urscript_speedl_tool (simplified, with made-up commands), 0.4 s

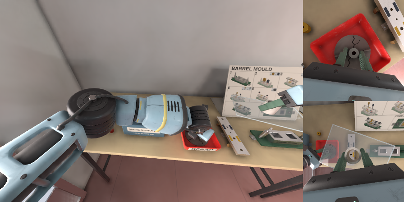R 431 246 273, -5 88 47, 99 -2 14, 41. L 228 442 292, 35 88 31, 66 0 -75, 37. Base. Head 2 39. Camera 467, 0 63 78, 100 0 0

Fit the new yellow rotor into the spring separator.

right: speedl(in_tool([0.000, 0.000, 0.000, 0.00, 0.00, 0.00]), a=5)
right: rq_move(182)
left: speedl(in_tool([0.032, -0.007, -0.065, 0.01, 0.00, -0.02]), a=5)
left: rq_move(169)
set_base([0.000, 0.000, 0.000])
set_head([0.00, 0.00])
